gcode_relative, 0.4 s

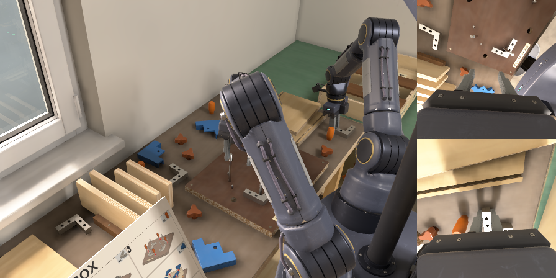R 308 -576 6, -14 1 -99, -8 -100 0, 18. L 394 -21 178, -1 4 -100, -96 -30 0, 54. Base. Camera -63 738 908, 48 -64 -60, -80 -60 1

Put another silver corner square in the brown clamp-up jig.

T1 G91 G1 X0.2 Y0.6 Z3.7 A0.0 B0.0 C0.0 S6.7
T2 G91 G1 X52.0 Y67.1 Z-6.1 A-4.2 B-1.5 C12.7 S54.4
